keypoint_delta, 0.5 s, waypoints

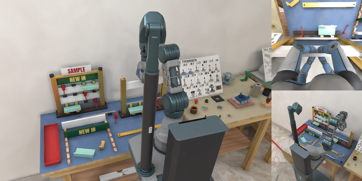R 77 820 1377, 0 100 0, -90 0 44, 18, tips 0 -18 156, 18 0 156, 0 19 156, -19 0 156. Base. Camera 1096, 1 55 83, 100 -2 0

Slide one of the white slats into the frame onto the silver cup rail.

R501597499487501508514501495t500520489i468498477m498465474r535498475 B500500500
